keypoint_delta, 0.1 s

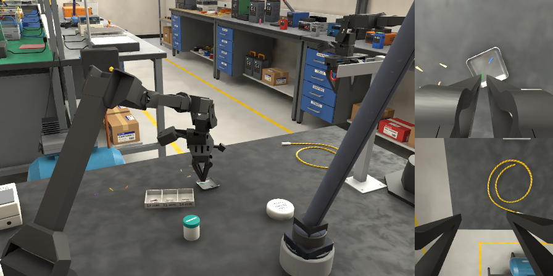R 433 315 1134, 1 100 -4, -88 -1 -47, 66. L -12 487 864, 0 100 1, 1 1 -100, 7. Camera 513, 0 40 92, 100 -1 0

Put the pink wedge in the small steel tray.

R500500500 L480479486504501494496499514
